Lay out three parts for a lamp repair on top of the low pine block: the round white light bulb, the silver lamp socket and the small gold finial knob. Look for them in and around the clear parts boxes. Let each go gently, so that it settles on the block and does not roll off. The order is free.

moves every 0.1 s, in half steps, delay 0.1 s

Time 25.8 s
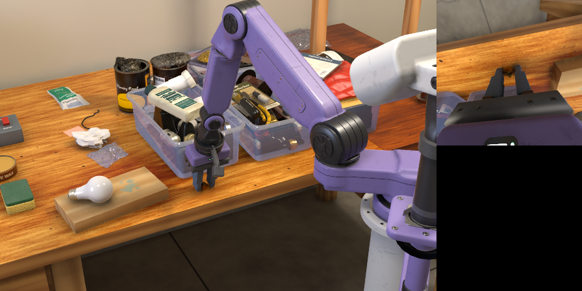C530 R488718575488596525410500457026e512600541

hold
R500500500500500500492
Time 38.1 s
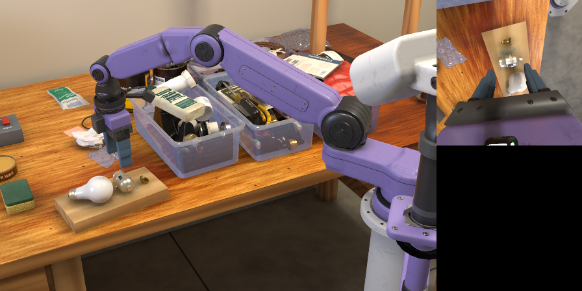C530 R441689564504600504553501415061e497609535

R530430481
R525446484500502500500
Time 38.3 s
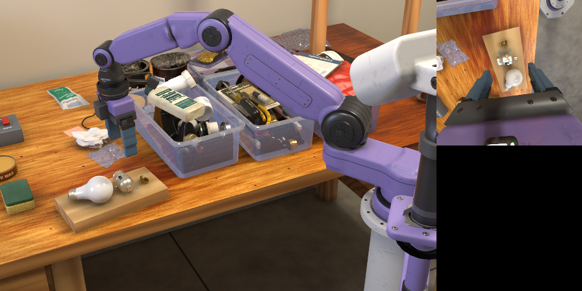C530 R444680562505600503553500415077e500602534

R520462489
R512480495
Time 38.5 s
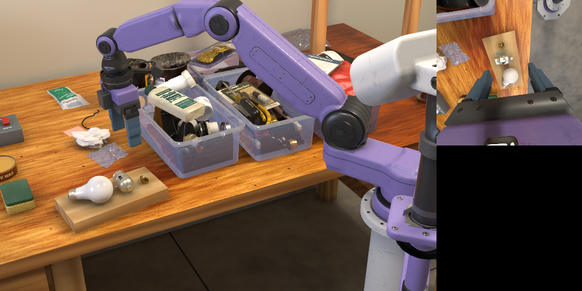C530 R447673560504600503553501415077e504596532

R504492499
R500498500500500500503
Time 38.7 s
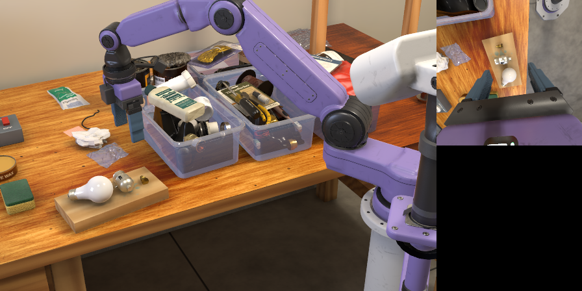C530 R449671559505600503552501415077e505594531

hold
hold
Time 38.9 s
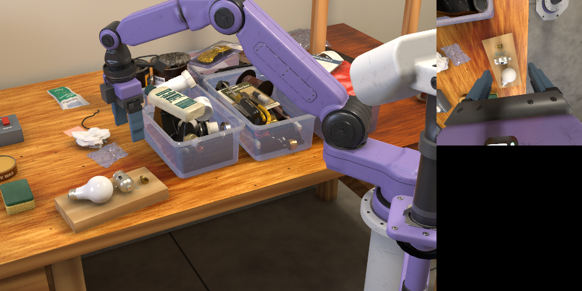C530 R449670559505600503552501415077e505594531

hold
hold
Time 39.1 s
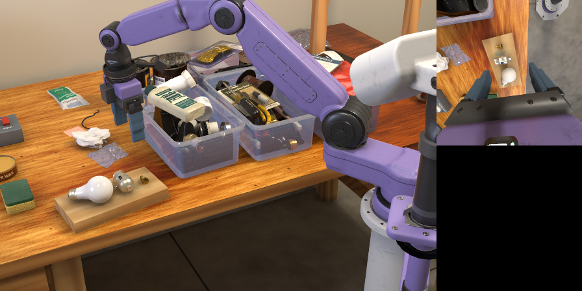C530 R449670559505600503552501415080e505594531

hold
hold
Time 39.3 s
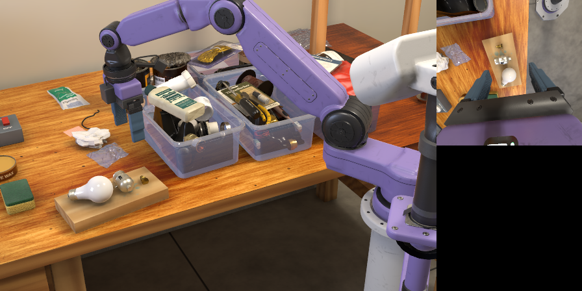C530 R449670559505600503552501415080e505594531

hold
hold
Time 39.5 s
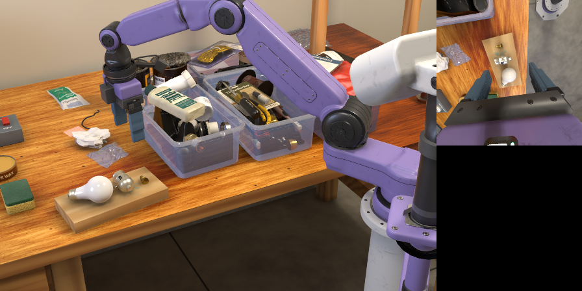C530 R449670559505600503552501415080e505594531

hold
hold
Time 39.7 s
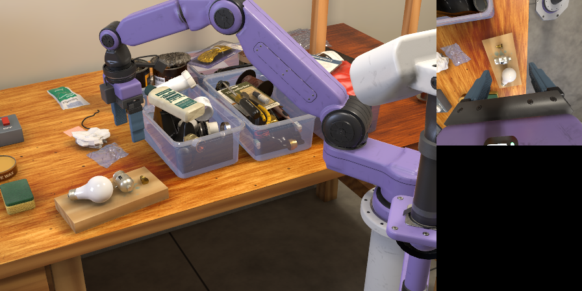C530 R449670559505600503552501415080e505594531

done
